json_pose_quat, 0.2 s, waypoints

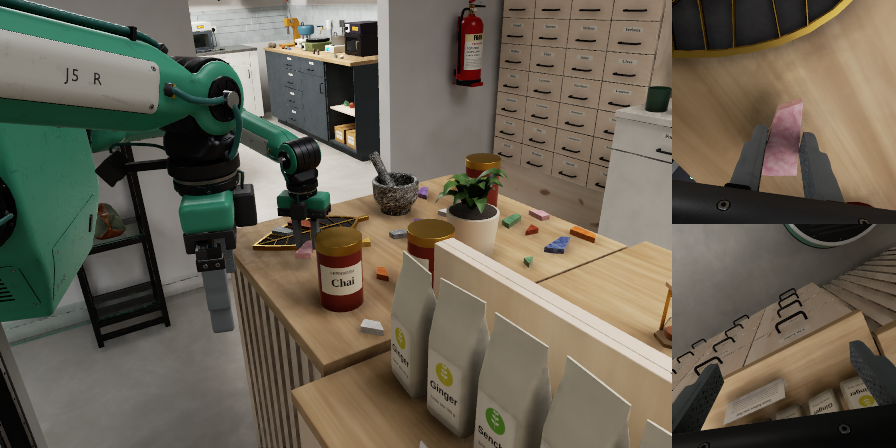R 393 -312 288, 0 0 -100, 0 100 0, 110. L 531 256 53, 0 1 -100, 91 -42 0, 28. Base. Camera 450 -820 581, 13 90 -41, 99 -16 -5
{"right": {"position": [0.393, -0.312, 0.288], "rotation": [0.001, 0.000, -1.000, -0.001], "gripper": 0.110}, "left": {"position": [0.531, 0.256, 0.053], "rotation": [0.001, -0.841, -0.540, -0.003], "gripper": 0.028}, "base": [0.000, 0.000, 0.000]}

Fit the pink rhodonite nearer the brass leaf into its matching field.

{"right": {"position": [0.393, -0.311, 0.289]}, "left": {"position": [0.533, 0.313, 0.066], "rotation": [0.002, -0.809, -0.588, -0.003], "gripper": 0.000}}
